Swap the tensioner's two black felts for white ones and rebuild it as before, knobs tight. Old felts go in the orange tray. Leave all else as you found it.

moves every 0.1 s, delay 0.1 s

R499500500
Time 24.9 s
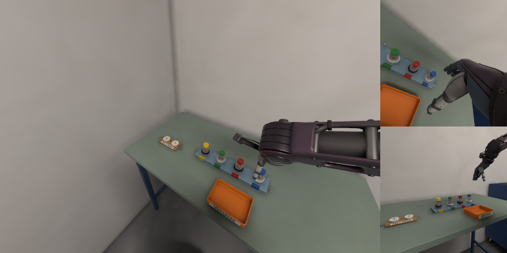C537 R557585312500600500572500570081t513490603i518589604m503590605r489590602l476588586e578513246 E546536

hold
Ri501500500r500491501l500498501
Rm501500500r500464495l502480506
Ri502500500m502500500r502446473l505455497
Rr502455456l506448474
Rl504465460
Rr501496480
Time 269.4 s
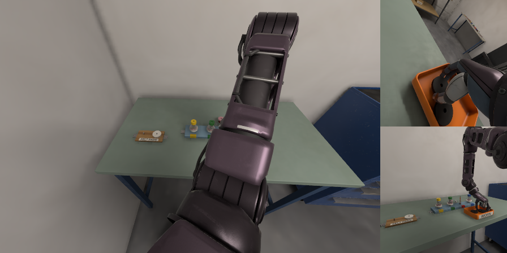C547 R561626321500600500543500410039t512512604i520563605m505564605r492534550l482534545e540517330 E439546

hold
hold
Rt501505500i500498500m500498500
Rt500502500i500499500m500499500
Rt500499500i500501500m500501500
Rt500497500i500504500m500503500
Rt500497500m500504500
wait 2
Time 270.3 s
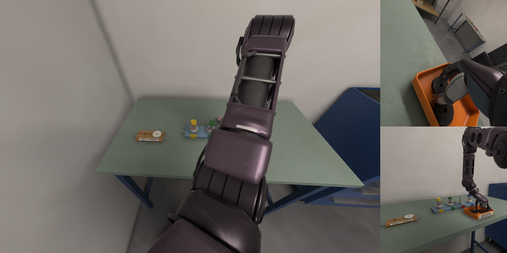C547 R561626321500600500543500410043t512510604i520565605m505566605r492534550l482534545e541518330 E439546

Rt500498500i500503500m500502500
R499500499t500498500
R499496499t500498500
R499490499t500498500
R499480499t500501500i500502500r500500501l500500501
R499473499500499500500t500502500i500501500r500499503l500499503
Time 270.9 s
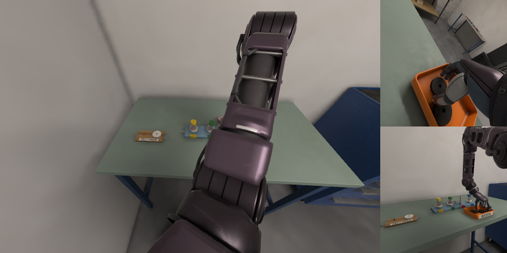C547 R561623321500600500543500410048t512507604i520568605m505568605r492534550l482534545e540515329 E439546

R496469500500492500500r500499504
R493469502500485500500r500500504l500499503
R488470504500480500500t500501500r500500502
R485472506500479500500r500500502
R481476508500479500500l500500501
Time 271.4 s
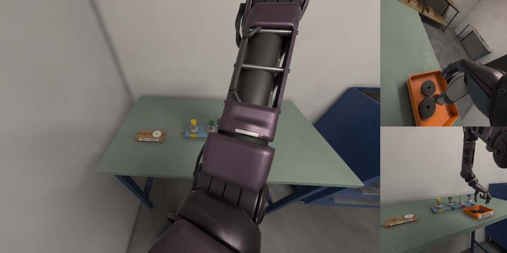C547 R557609322500600500563500422046t512509605i520568605m505568605r492534555l482533549e533502321 E439546

R477481511500479500500
R474488513500479500500
R472493514500478500500
R471497514500479500500
R471499515500479500500
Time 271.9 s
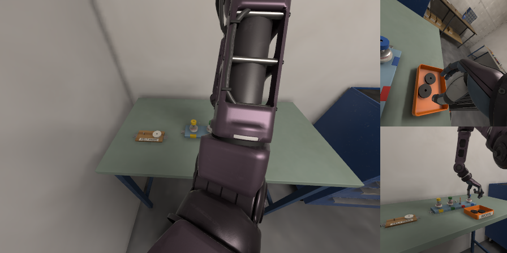C547 R546603329500600500586500449046t512509605i520568605m505568605r492534556l482533550e522496319 E439546

R471500515500479500500
R471500515500479500500e488501501
R471500515500479500500e494501501
R471500514500479501500e501502502
R471500514500479501500e507504504
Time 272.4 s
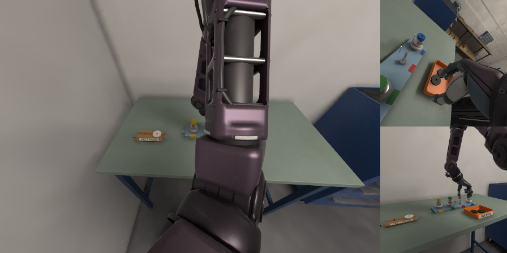C547 R532603336500600499598500481046t512509605i520568605m505568605r492534556l482533550e516497319 E439546

R470500513501479501500e514507506
R471500513501479500500e517510509
R470499512500479500500e517512511
R470499512500479500500e516514512
R470500511500479500500e514516512
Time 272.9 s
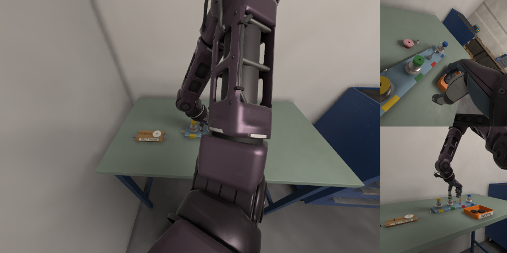C547 R518603343500600499599500516046t512509605i520568605m505568605r492534556l482533550e523501323 E439546

R470500511501479500500e505513510
R469500510501479501500e494508507
R469499509500479501500
R468499508500479500500
R468499508500479500500
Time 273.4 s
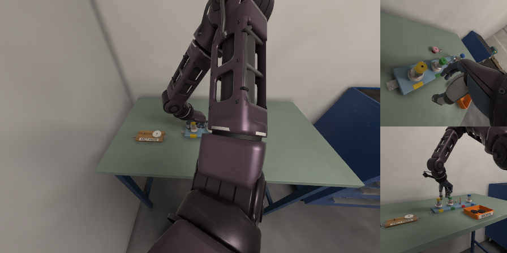C547 R504603348500600500587500549046t512509605i520568605m505568605r492534556l482533550e520505327 E439546

R469500507500479500500
R468500507500478501500e495509507
R468500506500478500500e498511508
R468500505500479501500
R468500505501479500500
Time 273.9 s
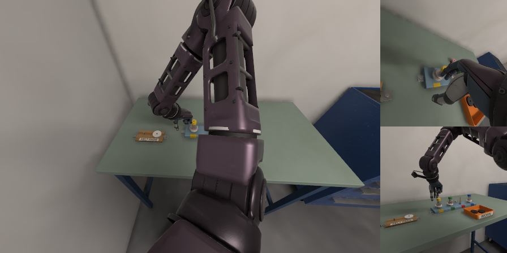C547 R488603351500600500565500576046t512509605i520568605m505568605r492534556l482533550e516508329 E439546

R468499504501479501500
R468499504500479500500e493506505
R468499504500479500500e499510508
R469500505500479500500
R469502505500479501500
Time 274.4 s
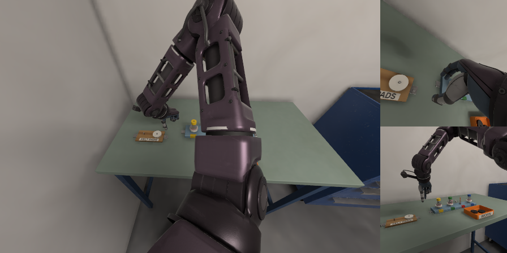C547 R473603354501600500535500594046t512509605i520568605m505568605r492534556l482533550e512511331 E439546

R469505504500479501500e494511506
R471511504500479500500e497519511
R475516504500479500500e497520511
R480522504500479501500e495519510
R484525503500479501500
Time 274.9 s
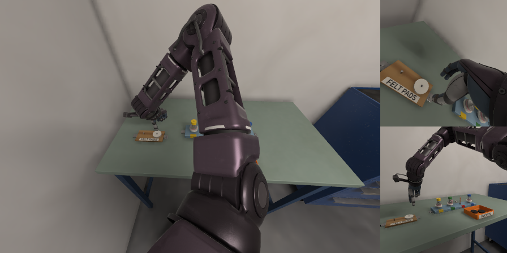C547 R461609356501600500501500600046t512509605i520568605m505568605r492534556l482533550e509518335 E439546

R489526502500481501500
R493523501500484500500
R497514500500490500500
R499505499
R500500499500499501500
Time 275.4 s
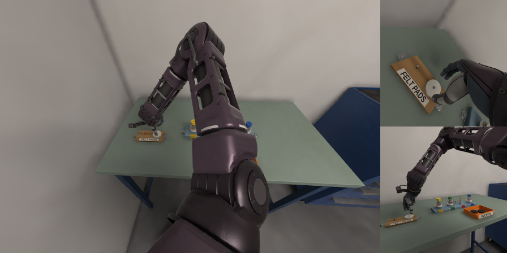C547 R457618357501600500479500598046t512509605i520568605m505568605r492534556l482533550e508524338 E439546

hold
hold
hold
R499508499
R499515498
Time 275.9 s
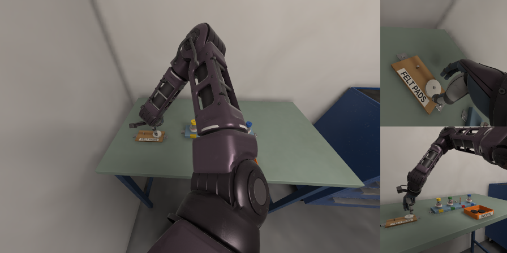C547 R457619358500600500478500598046t512509605i520568605m505568605r492534556l482533550e508525338 E439546

R499520498
R499517499
R499511499
R500504499
hold
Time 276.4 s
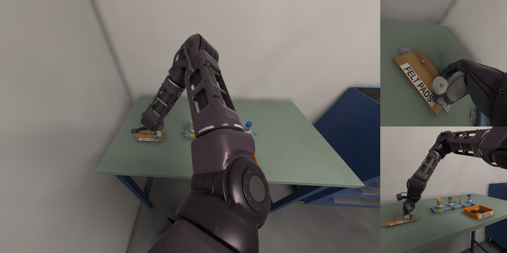C547 R457625357500600500478500598046t512510604i520569605m505568605r492534556l482533550e505530340 E439546

hold
Rt501505500i500495500m500496500
hold
Rm500496500
Rt500505500i500495500m500496500
Rt500499500i500496500m500501500
Ri500495500
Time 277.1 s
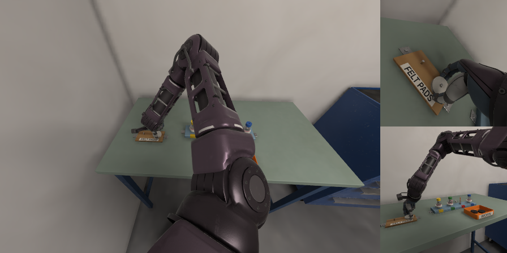C547 R457625357500600500478500598040t513512605i520563605m505565605r492534556l482533550e505530340 E439546

Rt500504500i500499500m500499500
Rt500508499i500499500m500497500r500500498l501500498
hold
Ri500497499m500497499r500500497
R500500499m500496499l500500498
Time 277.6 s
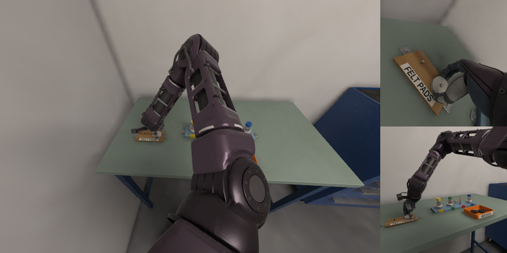C547 R457625357500600500478500598038t512513604i520563605m505565605r492534554l482533548e505530340 E439546

R500497499r500500498
R500492499t501506500i499497500r500500498l500500498
R500485499
R501477499e508485495
R505467499501501500500r500501499l500501499e514477492
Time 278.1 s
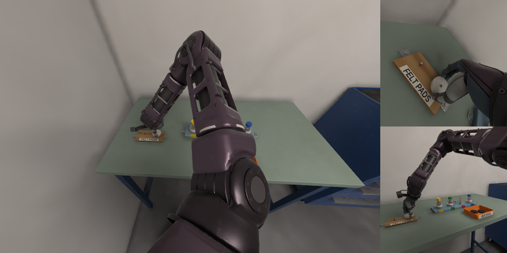C547 R457621357500600499479501598038t513513605i520563605m505564605r492533551l482533546e507526339 E439546

R511459499501502500500e522472489
R517459499500503500500
R522465500500503500500
R527474500500503499500
R534481501
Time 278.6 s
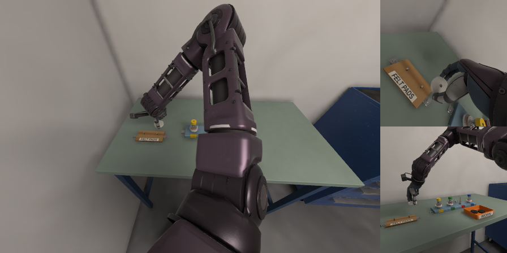C547 R465604358499600500482500598038t513513605i520563605m505564605r492534550l482534545e521515334 E439546

R542489501500503499500e541492489
R549495501500503500500e543493486
R554499500500504500500e540490482
R556500500500504500500e537487477
R557499501500504499500e533485474
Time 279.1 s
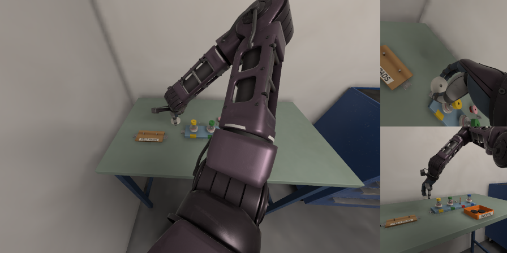C547 R488601358499600500487500599038t513513605i520563605m505564605r492534550l482534545e540511326 E439546

R558500501500504499500e529485473
R559500501500504499500t499507499r499501499e527486472
R559500501500504499500e525488472
R559500501500504499500e524491472
R558500501500503499500e523494474
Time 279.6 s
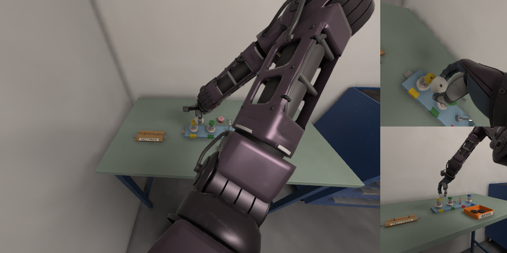C547 R516601359499600500493500600038t512513605i520563605m505564605r491535550l482534545e554505313 E439546

R558500502500504499500e522496475
R558499502500504499500e521498476
R555501501500504499500e519501479
R550504500500503499500e517505483
R537509500e515509491
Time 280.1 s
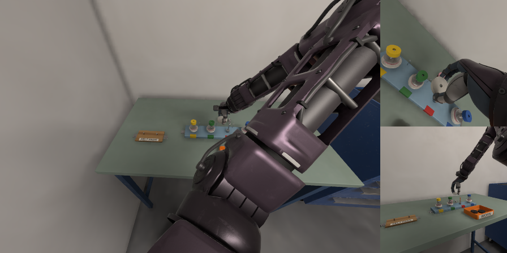C547 R542602360499600500499500600038t512513605i520563605m505564605r491535550l482534545e564505301 E439546

R523512501500502499500e512512498
R509509501e507509502
R502504500e503505502
Re500501501
hold
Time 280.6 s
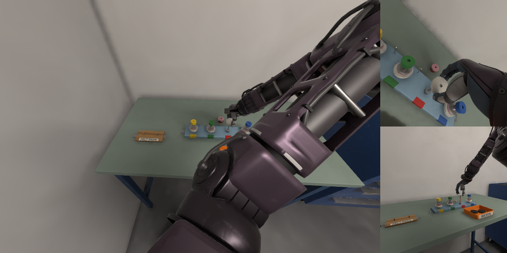C547 R549605360500600500500500600038t512513605i520563605m505564605r491535550l482534545e567508300 E439546

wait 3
R498500500
Rt501507500m500497500
hold
hold
R499500500
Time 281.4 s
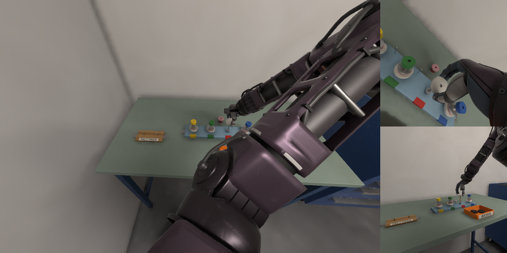C547 R549605360500600500500500600038t512513605i520563605m505565605r491535550l482534545e567508301 E439546

R498502500
R498506500
R498511500
R499520500
R499529500
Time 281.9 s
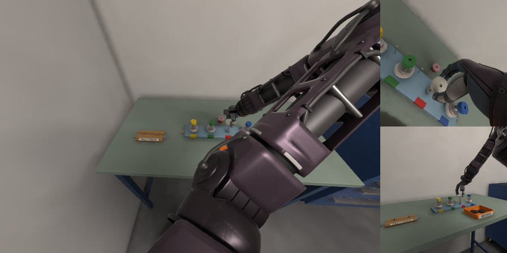C547 R549608361500600500500500600038t513513605i520563605m505565605r491535550l482534545e569512302 E439546

R499529500
R498524499
R499513499
hold
hold
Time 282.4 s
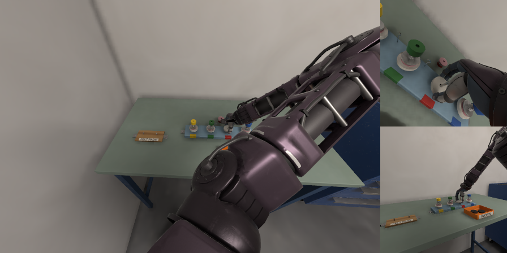C547 R549619361500600500500500600038t513513605i520563605m505565605r491535550l482534545e573521305 E439546

hold
R498500500t500503500i500498500m500498500
Rt499500500i500499500m500499500
Rt500498500i500502500m500502500
Rt500497500i500503500m500503500
hold
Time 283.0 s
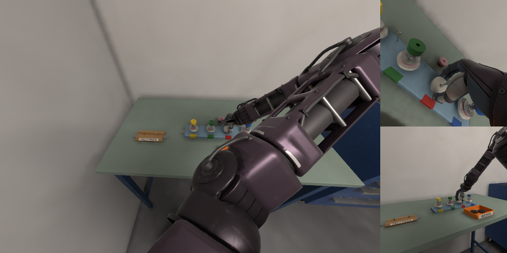C547 R548619361500600500500500600041t512511605i520564605m505566606r491535550l482534545e573521306 E439546

Rt500499500i500502500r500500501l500500501
R499495499t500501500r500499502
R499488499i500501500r500499504l500500503e495488498
R499475499r500499504e490476494
R499462500r500499504e484465489
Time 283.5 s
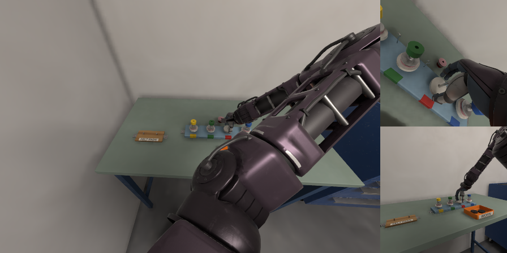C547 R548615361500600500500500600044t512511605i520567605m505568606r491534553l482534547e571517304 E439546

R498460504r500500502l500500501e479464491
R496468513t500501499l500500501e476472500
R494482525e476486514
R492492537e476497526
R491501540l501500501e478506531
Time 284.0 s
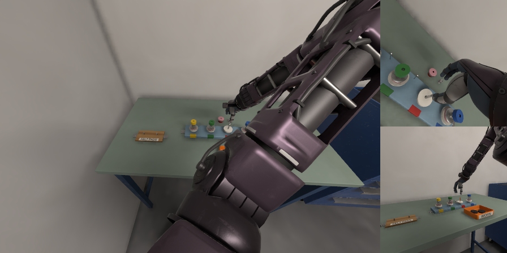C547 R547602369500600499500501600043t512512604i520567605m505568606r491534555l481534549e561505307 E439546

R492509537e484514531
R493519530e492522528
R495527523l500499501e500529526
R496531516e504531521
R498527511501500500500e506528515
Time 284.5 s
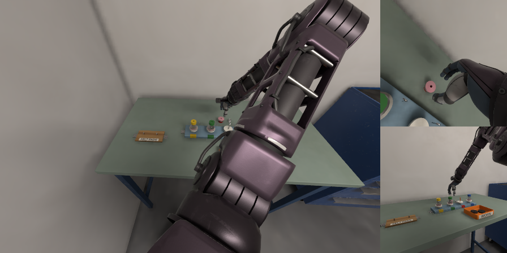C547 R545612383500600499500501600043t512512604i520567605m505568606r491534555l482533550e557515319 E439546

R498519505e505520509
hold
hold
R499500499
hold
